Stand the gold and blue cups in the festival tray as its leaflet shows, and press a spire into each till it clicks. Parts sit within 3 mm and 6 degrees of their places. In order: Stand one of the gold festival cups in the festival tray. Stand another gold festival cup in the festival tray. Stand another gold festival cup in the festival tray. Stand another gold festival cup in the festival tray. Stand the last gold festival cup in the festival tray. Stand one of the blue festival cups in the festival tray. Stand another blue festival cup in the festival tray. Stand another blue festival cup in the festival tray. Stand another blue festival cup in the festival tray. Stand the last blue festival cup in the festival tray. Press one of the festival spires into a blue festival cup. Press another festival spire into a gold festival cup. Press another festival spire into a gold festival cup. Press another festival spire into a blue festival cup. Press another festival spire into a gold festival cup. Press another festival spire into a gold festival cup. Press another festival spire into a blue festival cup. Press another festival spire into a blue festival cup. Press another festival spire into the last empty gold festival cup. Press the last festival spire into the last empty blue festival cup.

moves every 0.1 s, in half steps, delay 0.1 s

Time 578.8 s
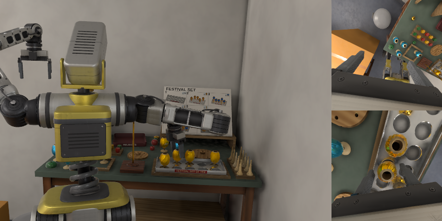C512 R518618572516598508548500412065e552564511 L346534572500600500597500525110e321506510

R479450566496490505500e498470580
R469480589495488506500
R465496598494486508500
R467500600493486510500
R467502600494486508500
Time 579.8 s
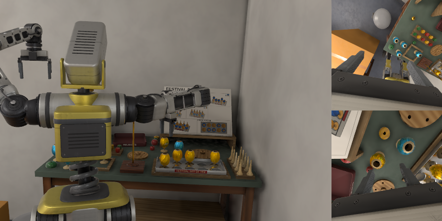C512 R502610619501600500568500426065e535544558 L345534573500600500597500525110e321506511

R495516516
R499506504502500501500
hold
hold
hold
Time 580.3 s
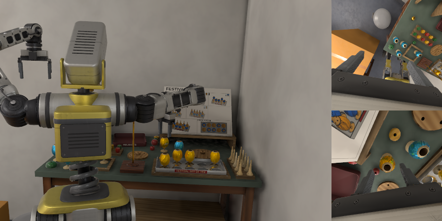C512 R501612623500600500569500427065e534544560 L346534572500600500597500525110e321506511

hold
hold
R501502498
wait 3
R501524498
R501550498
R500562500
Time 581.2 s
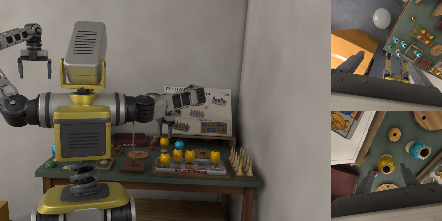C512 R501618622500600500569500427065e534546560 L346534572500600500597500525110e321506510

R500562500
R500542500
R500518500500500500478
R499506502
hold
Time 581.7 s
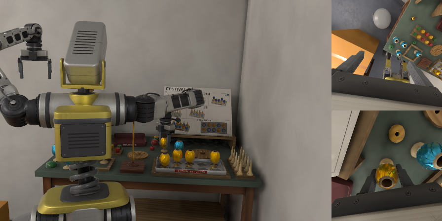C512 R501627622500600500569500427047e532549562 L346534572500600500597500525110e321506511

R500502500
hold
R500502500500500500495
hold
R500496500
R502470497
R506438492
R514418478
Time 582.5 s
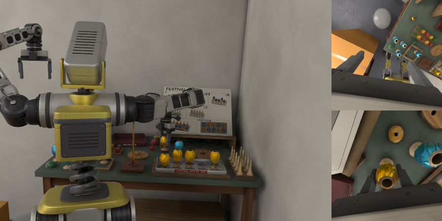C512 R501623622500600500569500427047e533548561 L346534573500600500597500525110e321506511

R524410463
R537418446
R548434431
R555454421
R560468415
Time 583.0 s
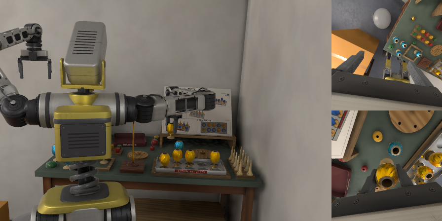C512 R512601606500600500569500427047e546549542 L346534572500600500597500525110e321506511

R562480412
R563490410e522556409
R563498410e513562408
R562502409e507546403
R563504407e501522401
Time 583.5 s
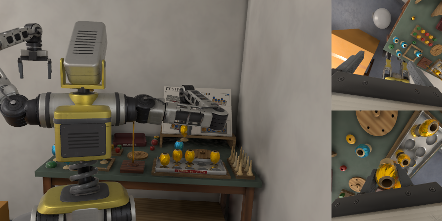C512 R530598581500600500569500427047e552563515 L346534573500600500597500525110e321506511

R565510409e495504395
R563524415e489486393
R556538420498500499500e483474401
R546558434e480482416
R534574453e481498441
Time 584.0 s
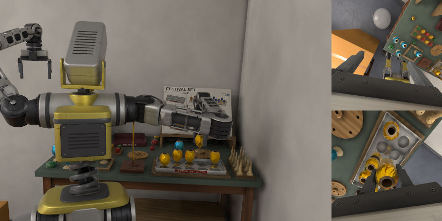C512 R545607559501600499569499427047e548561487 L346534572500600500597500525110e321506511

R519572474e488506469
R507556490e494510488
R502530497e498502496
Re500498497
R498500499
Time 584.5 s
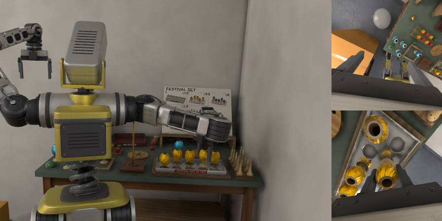C512 R548619555501600499569499427047e547562483 L346534572500600500597500525110e321506511

hold
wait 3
R499500502
hold
hold
hold
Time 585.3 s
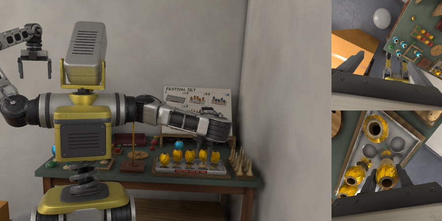C512 R548619555501600499569499427047e547562483 L346534572500600500597500525110e321506511

R500514500
R500530500
R502534501
R502530501e499510502
R500516500
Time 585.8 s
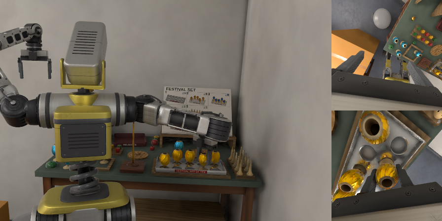C512 R548625555501600499569499427047e547562484 L346534572500600500597500525110e321506511

hold
hold
hold
R500498500500500500518
R500492500
R497466500
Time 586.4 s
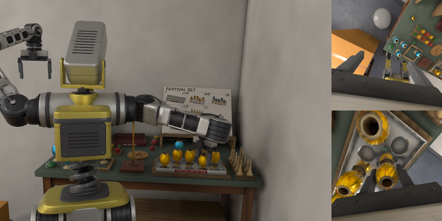C512 R548626555501600499569499427065e547563484 L346534572500600500597500525110e320506510

R490438503
R478420506e504492508
R463410513e509492519
R445416521e515472531
R429428525e518456543
